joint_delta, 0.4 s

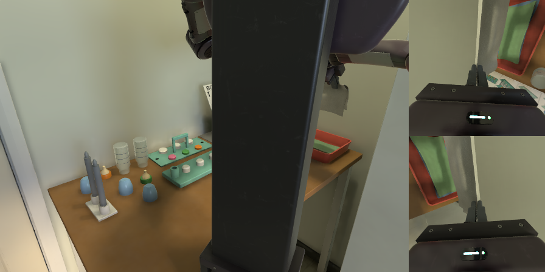R joints 43 7 -59 69 7 -77 -22, 668 -34 306, 63 -25 -74, 69 -26 67, 2. L joints 44 21 -40 66 -37 -37 -36, 723 111 306, 63 -25 -74, -69 26 -67, 2. Torso joints 944. Base. Camera -460 -103 556, 79 46 -41, 50 -87 -1

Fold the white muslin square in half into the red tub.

R556459527380479563489498 L593428485329533558442498 B500500500
